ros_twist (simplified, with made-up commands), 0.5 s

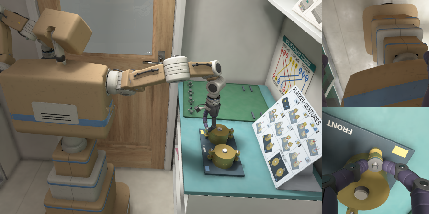R 13 -671 85, 0 0 -100, 92 38 0, 16, tips 0 -17 146, 0 16 146. L 185 129 172, 0 0 -100, 0 -100 0, 126, tips 0 75 146, 0 -74 147. Base. Camera -1009 -487 895, 82 4 -57, 7 -100 4

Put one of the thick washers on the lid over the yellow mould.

right_twist: {linear: {x: 0.000, y: 0.000, z: -0.002}, angular: {x: 0.00, y: 0.00, z: 0.00}}
right_gripper: {position: 0.020}
right_thumb: {thumb_x: 0.000, thumb_y: -0.020, thumb_z: 0.005}
right_index: {index_x: 0.000, index_y: 0.028, index_z: 0.008}
left_twist: {linear: {x: 0.000, y: 0.000, z: 0.000}, angular: {x: 0.00, y: 0.00, z: 0.00}}
left_gripper: {position: 0.126}
left_thumb: {thumb_x: 0.000, thumb_y: 0.000, thumb_z: 0.000}
left_index: {index_x: 0.000, index_y: 0.000, index_z: 0.000}
cmd_vel: {linear: {x: 0.000, y: 0.000}, angular: {z: 0.000}}
